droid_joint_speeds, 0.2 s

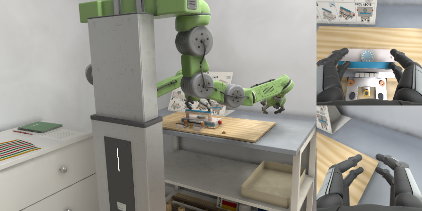R joints 29 3 54 42 69 -87 53, 662 -335 100, 67 39 -63, 50 -87 0, 31, tips 18 -24 147, 18 23 147, -18 23 146, -18 -23 147. L joints -37 -40 74 76 -1 -87 152, 507 5 120, 71 0 -71, 0 -100 0, 99, tips 19 58 147, 18 -57 147, -18 -57 147, -18 60 146. Torso joints 691. Base. Camera -972 -783 485, 79 58 -21, 58 -81 -5

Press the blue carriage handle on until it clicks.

[0.01, -0.02, 0.01, 0.01, 0.01, -0.01, 0.00, 0.76, 0.000, 0.000, 0.000, 0.000, 0.000, 0.000, 0.000, 0.000, 0.000, 0.000, 0.000, 0.000, 0.06, -0.09, 0.13, 0.12, 0.12, -0.14, -0.09, 0.21, 0.000, 0.000, 0.000, 0.000, 0.000, 0.000, 0.000, -0.005, -0.003, 0.000, -0.007, 0.001, 0.001, 0.000, 0.000, 0.00]
